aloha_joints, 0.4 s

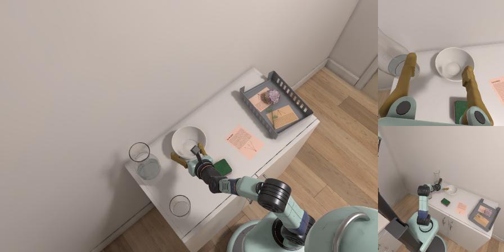R joints -23 24 116 56 -30 -21, 501 86 962, 87 -8 -49, -23 -94 -26, 100. Torso joints 661. Camera 137 300 1965, 39 -26 -88, -64 -77 -6
[-0.398, 0.416, 2.031, 0.982, -0.517, -0.360, 1.00, 0.661]

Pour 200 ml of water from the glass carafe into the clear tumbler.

[-0.576, 0.349, 2.143, 0.605, -0.614, -0.338, 1.00, 0.661]
